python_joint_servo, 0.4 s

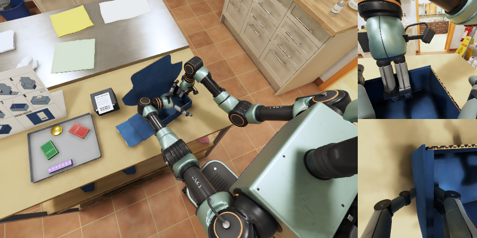R joints 33 -9 77 4 -107 -77, 578 -122 908, 3 20 -98, 12 97 21, 4, tips 0 -9 142, 12 12 145, -12 13 145. L joints 48 -12 31 63 -95 -20, 543 -102 961, -32 -90 -30, -92 37 -11, 126, tips 0 102 126, 12 -102 129, -12 -104 127. Torso joints 760. Base. Camera 223 277 1780, 28 -30 -91, -69 -72 2
right.servo_j([0.568, -0.162, 1.342, 0.069, -1.866, -1.344])
right.gripper.move(0.004)
right.move_thumb(0.000, -0.009, 0.142)
right.move_index(0.012, 0.012, 0.145)
right.move_middle(-0.012, 0.013, 0.145)
left.servo_j([0.829, -0.215, 0.536, 1.094, -1.659, -0.348])
left.gripper.move(0.126)
left.move_thumb(0.000, 0.102, 0.126)
left.move_index(0.012, -0.102, 0.129)
left.move_middle(-0.012, -0.104, 0.127)
torso.move(0.760)
base.move(0.000, 0.000, 0.000)

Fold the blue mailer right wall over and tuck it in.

right.servo_j([0.572, -0.158, 1.323, 0.089, -1.856, -1.336])
right.gripper.move(0.000)
right.move_thumb(0.000, -0.010, 0.144)
right.move_index(0.012, 0.014, 0.145)
right.move_middle(-0.012, 0.010, 0.144)
left.servo_j([0.967, -0.202, 0.218, 1.093, -1.593, -0.406])
left.move_thumb(0.000, 0.101, 0.126)
left.move_middle(-0.012, -0.100, 0.130)
torso.move(0.759)
